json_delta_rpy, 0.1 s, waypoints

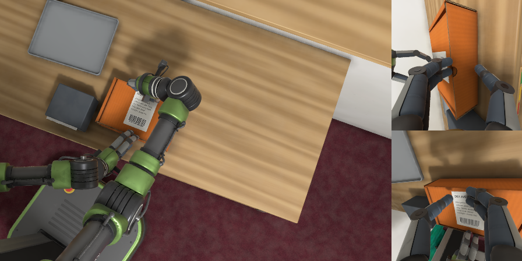R 582 -21 882, -7 33 -94, 20 -92 -34, 24, tips 0 -16 145, 12 26 149, -12 25 150. L 443 -73 848, 85 -9 -53, -52 5 -85, 43, tips 0 44 148, 12 -16 146, -12 -16 147. Base. Camera 385 -345 2309, 13 8 -99, 56 -83 0

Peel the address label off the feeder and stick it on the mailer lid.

{"right": {"position": {"x": -11.1, "y": -5.0, "z": -8.0}, "rotation": {"roll": 0.5, "pitch": 0.1, "yaw": -0.9}, "grip": 0.20, "thumb": {"thumb_x": 0.0, "thumb_y": -0.6, "thumb_z": -0.4}, "index": {"index_x": 0.0, "index_y": -7.1, "index_z": -1.5}, "middle": {"middle_x": 0.0, "middle_y": 8.2, "middle_z": 0.9}}, "left": {"position": {"x": -19.4, "y": -7.0, "z": -5.0}, "rotation": {"roll": 0.2, "pitch": 0.2, "yaw": -0.5}, "grip": 0.19, "thumb": {"thumb_x": 0.0, "thumb_y": -20.6, "thumb_z": -2.1}, "index": {"index_x": 0.0, "index_y": 4.7, "index_z": -1.3}, "middle": {"middle_x": 0.0, "middle_y": -2.0, "middle_z": 0.0}}, "base": {"forward": -0.9, "left": 0.1, "turn_left": 0.0}}
